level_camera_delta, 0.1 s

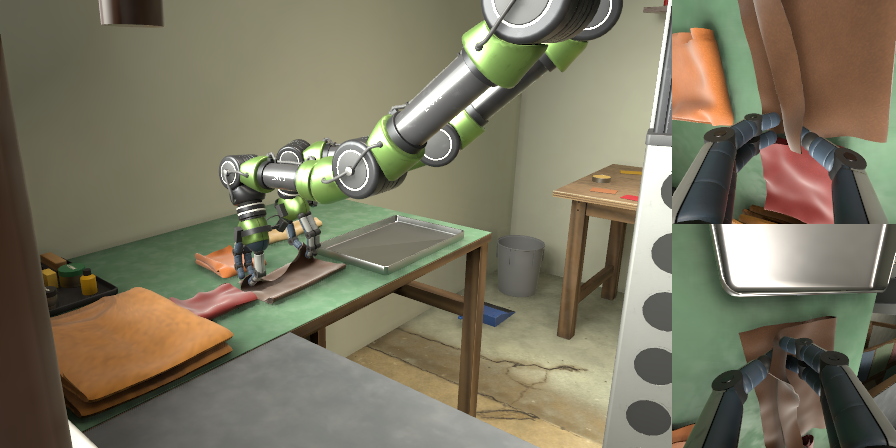R -73 499 1359, 35 90 -27, 70 -44 -56, 0, tips 0 -7 146, 12 3 147, -12 5 147. L -198 499 1204, -16 96 23, 54 28 -80, 11, tips 0 14 145, 12 -13 146, -12 -15 146. Base. Camera 534, 0 30 95, 100 1 0

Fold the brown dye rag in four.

R500500500500500500501t500518491i500486493m500485493 L496498504508500506524t500513500i500487501m500489501 B500500500
